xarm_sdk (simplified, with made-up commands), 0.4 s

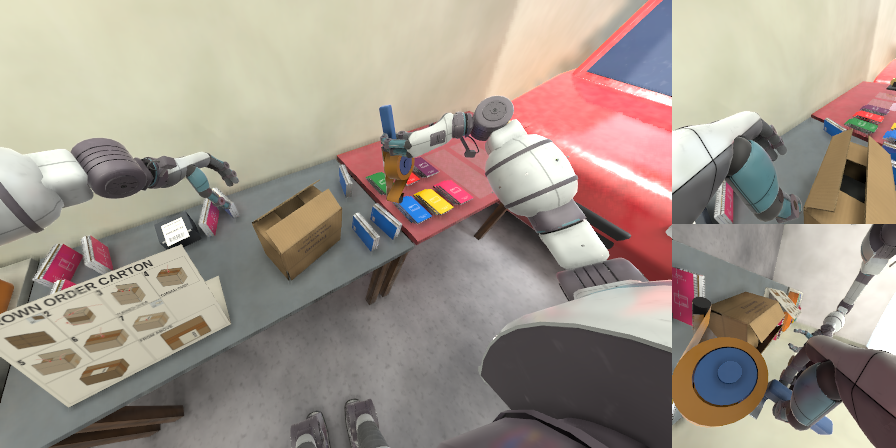R 693 -342 382, 84 43 -32, -47 88 -8, 16, tips 22 39 153, 30 75 154, 6 74 154. L 654 160 322, -2 -44 -90, -98 19 -7, 70, tips 22 -13 153, 30 -103 154, 6 -103 155. Base. Head -14 52. Camera 119 -19 769, 60 -15 -78, -25 -97 0
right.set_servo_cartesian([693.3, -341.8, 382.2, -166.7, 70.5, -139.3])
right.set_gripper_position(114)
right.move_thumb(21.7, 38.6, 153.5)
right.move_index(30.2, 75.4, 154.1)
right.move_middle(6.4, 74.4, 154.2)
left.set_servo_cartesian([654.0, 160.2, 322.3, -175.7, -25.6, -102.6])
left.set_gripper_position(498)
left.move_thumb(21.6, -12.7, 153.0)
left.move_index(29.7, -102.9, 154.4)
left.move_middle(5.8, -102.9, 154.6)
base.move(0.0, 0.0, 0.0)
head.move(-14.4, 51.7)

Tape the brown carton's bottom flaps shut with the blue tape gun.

right.set_servo_cartesian([717.6, -254.1, 406.3, -127.7, 83.4, -103.3])
right.set_gripper_position(7)
right.move_thumb(18.3, 66.9, 143.3)
right.move_index(29.5, 58.3, 147.5)
right.move_middle(6.9, 61.3, 148.3)
left.set_servo_cartesian([607.9, 91.2, 302.7, -175.2, -25.3, -90.0])
left.move_thumb(21.5, -12.9, 153.0)
left.move_index(29.5, -102.9, 154.4)
left.move_middle(5.8, -103.1, 154.6)
head.move(-14.5, 51.7)
